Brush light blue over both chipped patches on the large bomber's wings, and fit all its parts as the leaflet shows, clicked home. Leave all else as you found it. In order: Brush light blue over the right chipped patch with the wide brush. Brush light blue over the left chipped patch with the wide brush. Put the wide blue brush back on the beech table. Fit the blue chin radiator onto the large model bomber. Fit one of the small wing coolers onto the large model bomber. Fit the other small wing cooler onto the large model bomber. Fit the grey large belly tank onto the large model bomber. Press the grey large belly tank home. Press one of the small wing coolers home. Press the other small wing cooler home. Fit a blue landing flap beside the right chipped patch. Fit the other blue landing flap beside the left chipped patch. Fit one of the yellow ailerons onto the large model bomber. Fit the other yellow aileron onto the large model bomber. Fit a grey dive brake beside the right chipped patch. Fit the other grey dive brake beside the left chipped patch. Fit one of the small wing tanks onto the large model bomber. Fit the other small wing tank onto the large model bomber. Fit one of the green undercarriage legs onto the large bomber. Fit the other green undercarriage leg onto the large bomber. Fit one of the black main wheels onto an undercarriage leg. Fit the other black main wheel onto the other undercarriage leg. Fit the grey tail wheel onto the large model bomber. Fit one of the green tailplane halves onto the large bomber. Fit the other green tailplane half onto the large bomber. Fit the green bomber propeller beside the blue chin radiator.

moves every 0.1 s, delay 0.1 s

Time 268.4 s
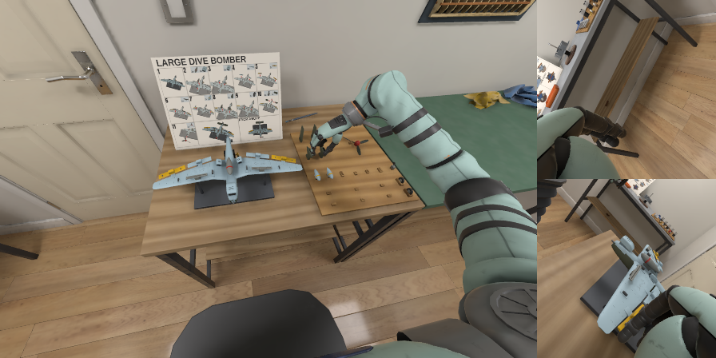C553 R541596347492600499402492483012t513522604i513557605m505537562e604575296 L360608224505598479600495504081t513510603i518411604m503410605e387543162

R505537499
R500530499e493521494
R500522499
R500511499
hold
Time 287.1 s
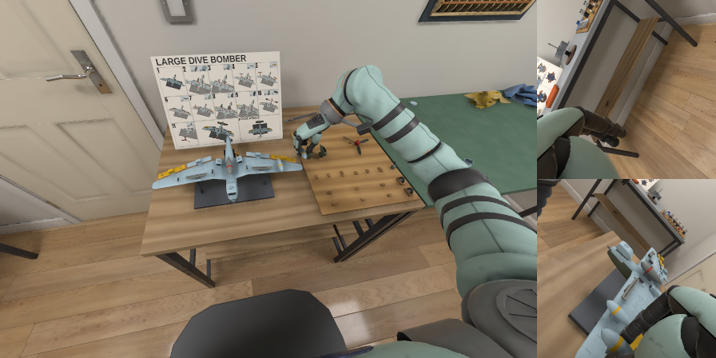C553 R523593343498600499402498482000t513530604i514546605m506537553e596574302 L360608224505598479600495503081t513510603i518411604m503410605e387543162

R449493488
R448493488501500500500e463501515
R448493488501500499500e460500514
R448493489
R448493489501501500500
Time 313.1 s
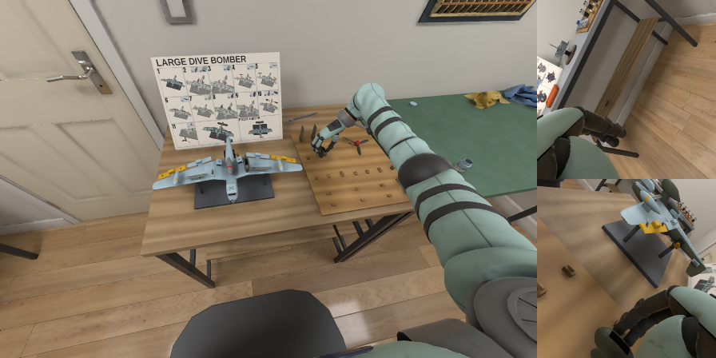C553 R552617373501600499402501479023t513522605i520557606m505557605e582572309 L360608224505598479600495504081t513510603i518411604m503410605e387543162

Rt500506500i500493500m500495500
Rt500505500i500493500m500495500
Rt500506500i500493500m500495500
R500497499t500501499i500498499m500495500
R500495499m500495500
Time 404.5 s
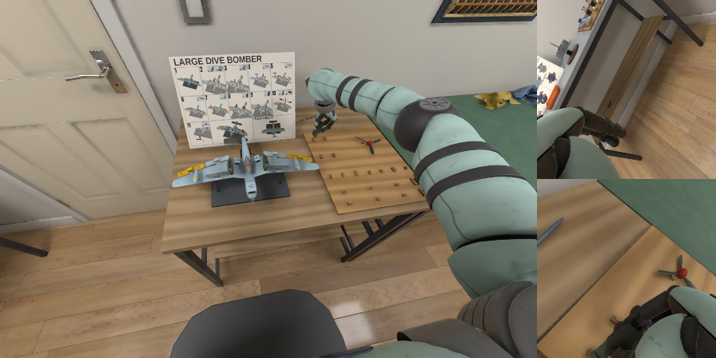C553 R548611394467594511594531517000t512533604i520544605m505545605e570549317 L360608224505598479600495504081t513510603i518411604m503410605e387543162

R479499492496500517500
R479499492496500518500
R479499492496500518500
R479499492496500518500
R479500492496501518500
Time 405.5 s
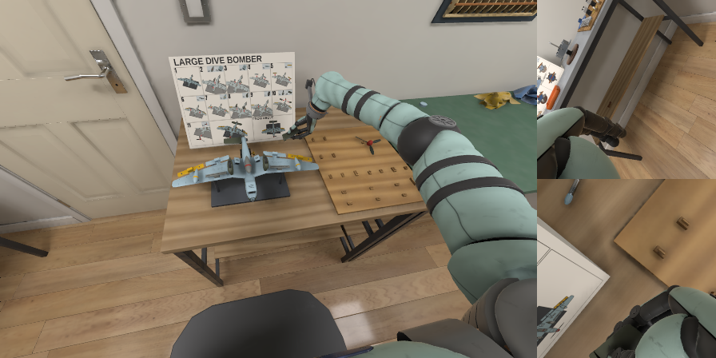C553 R522611386417555500555583507000t512533604i520543605m505545605e575556316 L360608224505598479600495504081t513510603i518411604m503410605e387543162

R478500491497500518500
R478501492497501518500
R478501492497501518500m500494497
R479500492498500517500
R482500493498500516500
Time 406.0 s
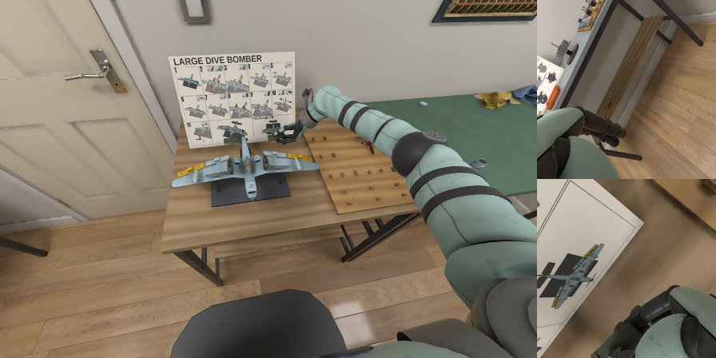C553 R508610382403525499525597502000t513533604i520544605m505544604e576563314 L360608224505598479600495504081t513510603i518411604m503410605e387543161

R484501494498500514500
R481500494499500509500
R478499493500500504500
R478499493
R482499495
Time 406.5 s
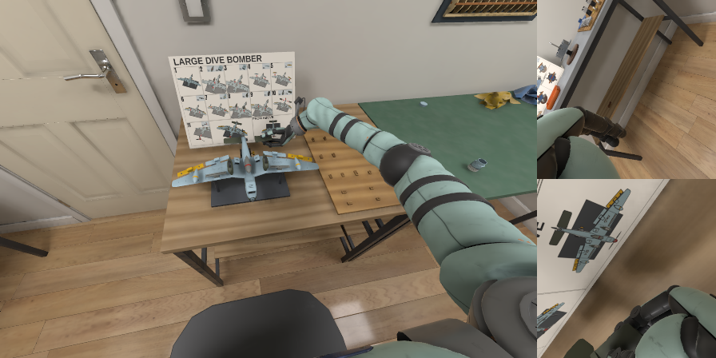C553 R497610379400508498508600499000t513533604i520544605m506544604e572570313 L360608224505598479600495504081t513510603i518411604m503410605e387543161

R491498497
hold
R501498499
R501499499500500501500
hold
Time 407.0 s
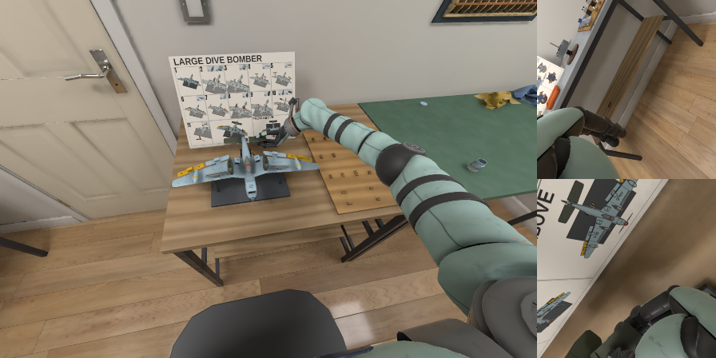C553 R493610378400508498508600500000t513533604i520544605m506544604e570570313 L360608224505598479600495504081t513510603i518411604m503410605e387543161

R501498499
hold
R500497500502500499500
R499497501504500499500
R498498501
R498498499
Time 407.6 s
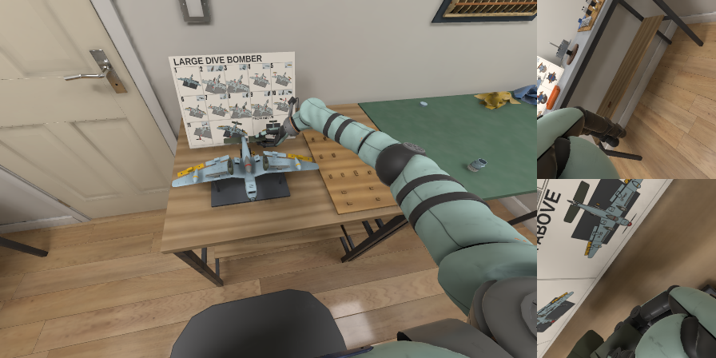C553 R493610378400508498508600502000t513533604i520544605m506544604e570570313 L360608224505598479600495504081t513510603i518411604m503410605e387543162

R498498498
R498498499
R498498499
R498499498
R498499498
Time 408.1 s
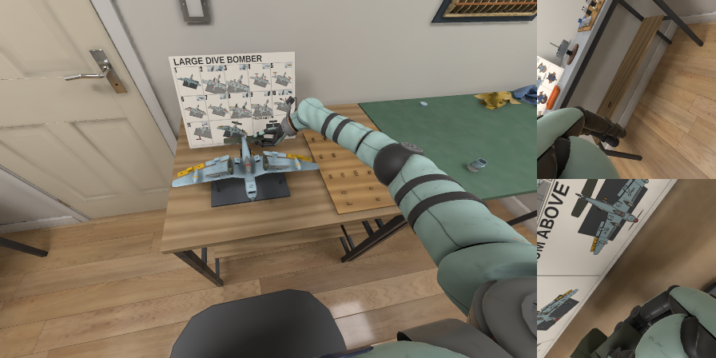C553 R491610378400508499508600503000t513533604i520544605m506544604e569570314 L360608224505598479600495504081t513510603i518411604m503410605e387543162

R498498498
R497498498
R496498498
hold
hold
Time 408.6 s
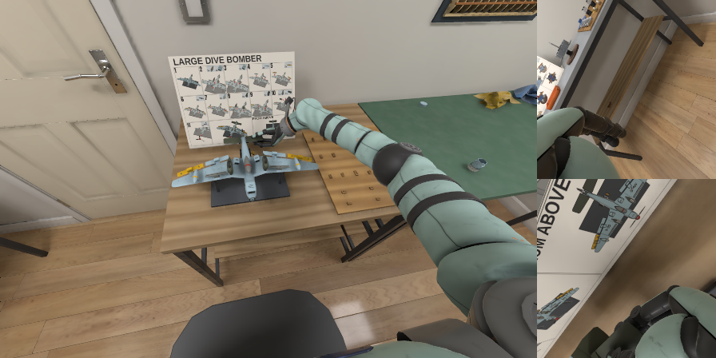C553 R490610378400508499508600503000t513533604i520544605m506544604e568570314 L360608224505598479600496504081t513510603i518411604m503410605e386543161

Rm498493496
hold
hold
R499498498
R501498498t500509497i499497499m501495498
Rt500503499i500499500m500498499
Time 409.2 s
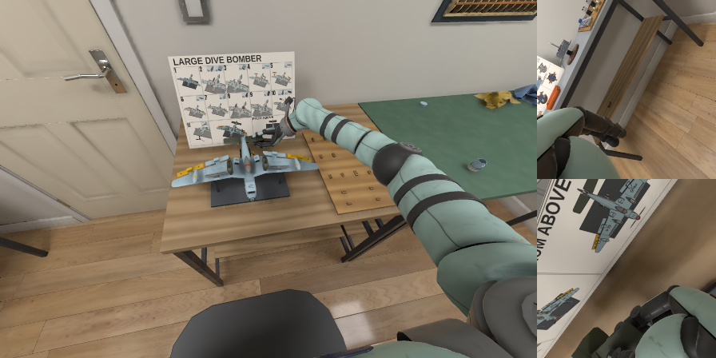C553 R490610378400508499508600503000t513533604i520544605m504544604e568570314 L360608224505598479600496504081t513510603i518411604m503410605e386543161

Rt500499500i500501500m500501500
Rt500499500i500501500
Rt500498500i500502500m500502500
Rt500498500i500502500m500502500
Rt500494500i500507500m500506500
Rt500493500i500508500m500507500
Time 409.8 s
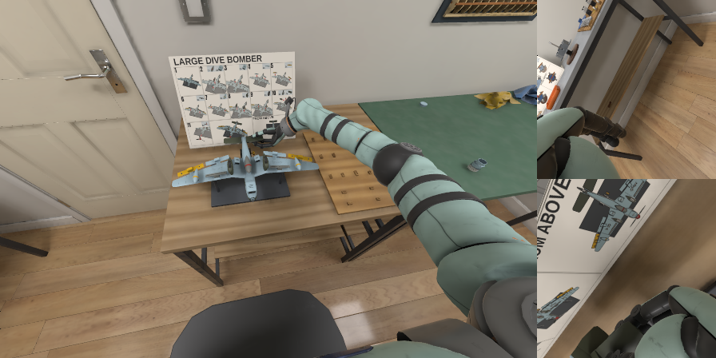C553 R490610378400508499508600503003t512531604i520546605m504547605e569570314 L360608224505598479600495504081t513510603i518411604m503410605e387543161

Rm501506500
hold
R502499499
R505498500m500501501
R509498501m500501501
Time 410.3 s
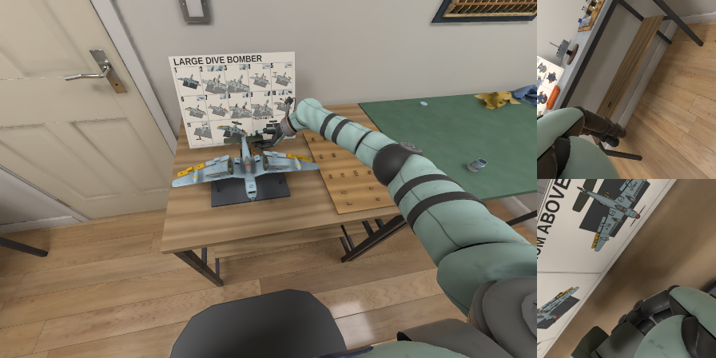C553 R490610378400508499508600503017t512524604i520554605m505554605e569570314 L360608224505598479600495504081t513510603i518411604m503410605e387543162

R516499501
R523498503t500496501i500504500m500504500
R532497504500499497500t500495501i500505500m500505500
R540497505500499493500
R543496505501497489500
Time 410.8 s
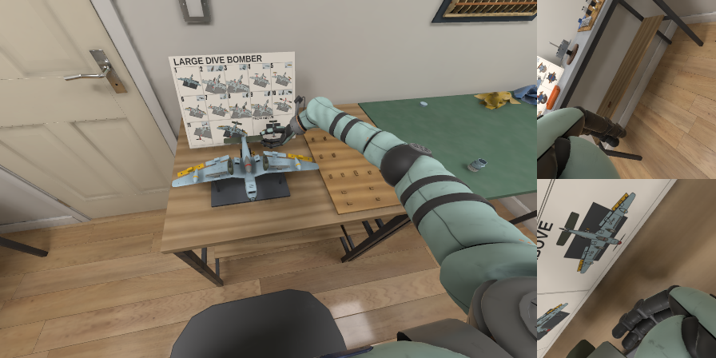C553 R500610380401510498510599503023t512522605i520557605m505557605e574570313 L360608224505598479600495504081t513510603i518411604m503410605e387543161

R543495504502496485500
R543494504502496482500e508479503
R543494504502496482500e505478505
R542494504502495482500
R542495504502495482500
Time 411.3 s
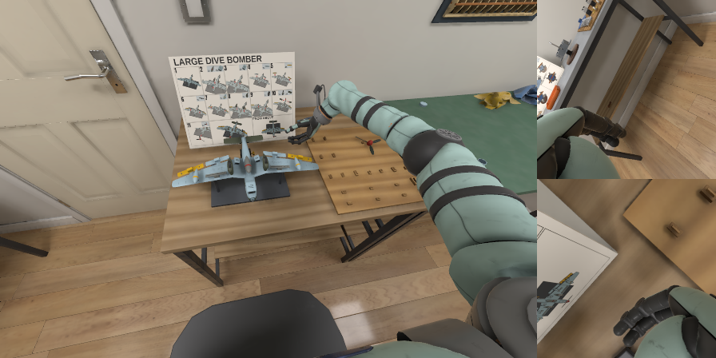C553 R524609383407537493537593507027t512519605i520559605m505560605e580560314 L360608224505598479600495504081t513510603i518411604m503410605e387543162

R542495504502496482500
R542495504503496482500
R542495504504495482500
R542495504504495482500
R542495504504496482500
